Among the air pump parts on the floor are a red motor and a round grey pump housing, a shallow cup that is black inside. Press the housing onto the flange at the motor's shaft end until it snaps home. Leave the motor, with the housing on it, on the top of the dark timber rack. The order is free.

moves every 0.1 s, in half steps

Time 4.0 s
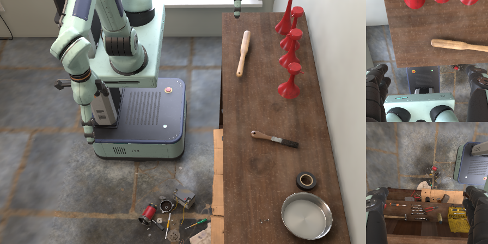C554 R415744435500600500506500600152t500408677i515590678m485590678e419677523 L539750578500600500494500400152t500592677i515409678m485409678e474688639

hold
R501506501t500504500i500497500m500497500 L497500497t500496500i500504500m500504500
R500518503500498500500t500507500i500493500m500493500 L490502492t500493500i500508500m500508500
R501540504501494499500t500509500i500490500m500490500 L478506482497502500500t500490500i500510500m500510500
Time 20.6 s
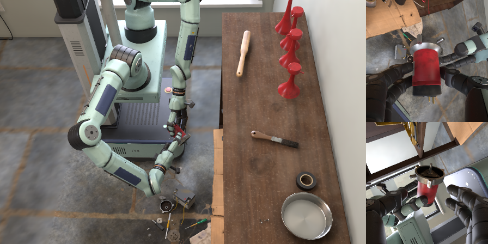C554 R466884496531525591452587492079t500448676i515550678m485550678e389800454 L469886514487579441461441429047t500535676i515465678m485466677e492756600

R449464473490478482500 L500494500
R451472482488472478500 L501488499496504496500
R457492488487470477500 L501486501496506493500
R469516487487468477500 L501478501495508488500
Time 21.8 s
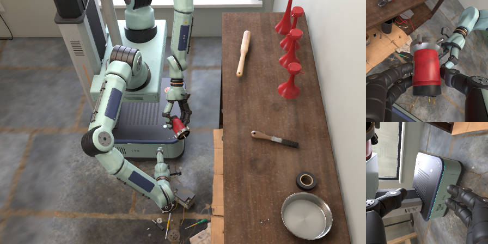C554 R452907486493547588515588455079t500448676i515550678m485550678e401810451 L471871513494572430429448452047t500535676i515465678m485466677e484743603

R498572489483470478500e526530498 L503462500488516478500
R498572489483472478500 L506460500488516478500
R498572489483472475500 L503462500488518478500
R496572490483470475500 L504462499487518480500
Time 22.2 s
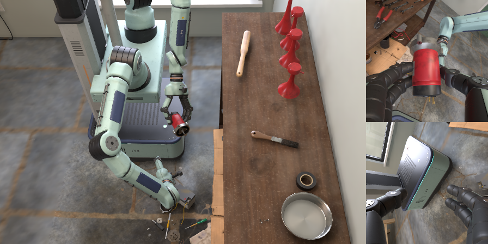C554 R451922483484558580539578451079t500448676i515550678m485550678e406817451 L472863513496566425417457466047t500535676i515465678m485466677e481738606

R498572489484470477500e514530504 L504462499487516480500
R498574489484472477500e510532505 L506462500488516478500
R498574489483472475500e507528505 L503462500488518478500
R496572490483470475500e503528506 L504460499487516480500
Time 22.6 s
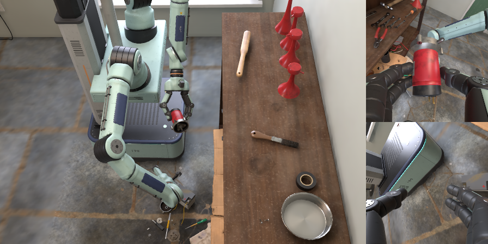C554 R450938481480569569562564454079t500448676i515550678m485550678e409823452 L472855512496561421407468480047t500535676i515465678m485466677e479734608

R496572490484470477500e501526507 L504460499487516480500
R495572488484472477500e497530508 L504462499488518478500
R495572488481472476500e494530508 L504462499488518478500
R493572490481472476500 L504462499488516481500
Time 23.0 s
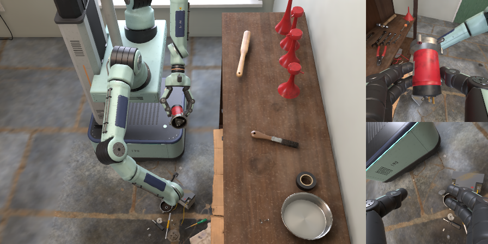C554 R449954478479580557580547463079t500448676i515550678m485550678e409830453 L473848512495555416402481494047t500535676i515465678m485466677e478731611

R495574491484470477500 L504462499487516480500
R495574488484470477500 L506464500488516481500
R496572490483472475500e487536515 L503468500490516482500e494488511
R493572490483472475500e479538516 L504470499491512484500e493490507
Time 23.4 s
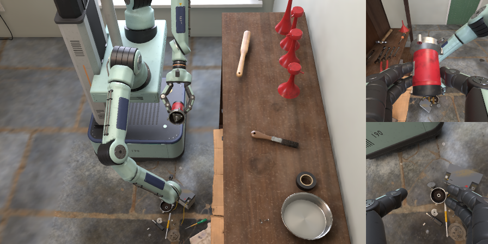C554 R448969475483588544593529478079t500448676i515550678m485550678e408837456 L474841512492549413400495506047t500535676i515465678m485466677e477728614

R493574490483472475500e479540519 L501476499492510485500
R496572490484472477500e483540520 L503482500495508491500
R495570488484472477500 L501488501496504496500
R493564490486474478500 L503492500496502498500
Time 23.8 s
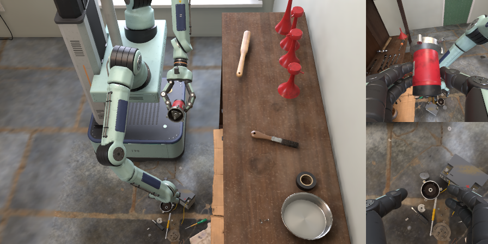C554 R448985473491594532599511495079t500448676i515550678m485550678e405846460 L475837511491546412401503512047t500535676i515465678m485466677e476727615

R493554493488478481500 L500496500
R497540494491484487500
R499526496492490491500
R499514499
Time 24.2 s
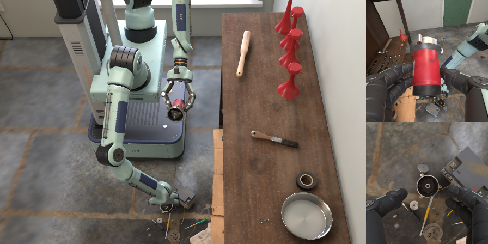C554 R447994471497597525600501508079t500448676i515550678m485550678e403851463 L475837511490546412401503512047t500535676i515465678m485466677e477727615

R497504500497498497500
R499500499
hold
hold
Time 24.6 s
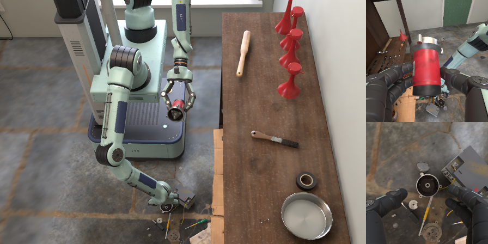C554 R447995471498597524600500509079t500448676i515550678m485550678e403851464 L475837511490546411401503512047t500535676i515465678m485466677e477727615

R500508503
R500518503
R500536506503502497500e499538523
R500550508504502496500e503552533
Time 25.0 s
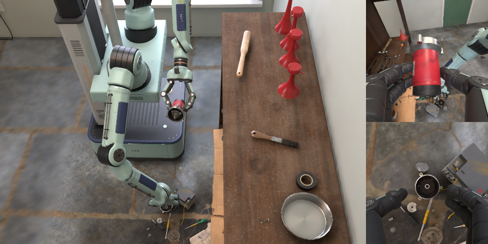C554 R447999472499597525600499508079t500448676i515550678m485550678e403855466 L475837511490546411401503512047t500535676i515465678m485466677e477727616

R497558511e511556536
R501556507e520550534
R500550508500500500500
R501542507t500502500i500498500m500498500
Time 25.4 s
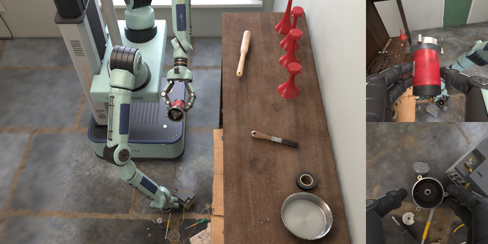C554 R447999474500596527600498507079t500448676i515550678m485550678e406866473 L475837511490546412401503512047t500535676i515465678m485466677e477727616

R501530504t500506500i500495500m500495500
R500518503t500509500i500491500m500491500
R499508501t500510500i500489500m500489500
Rt500501500i500499500m500499500
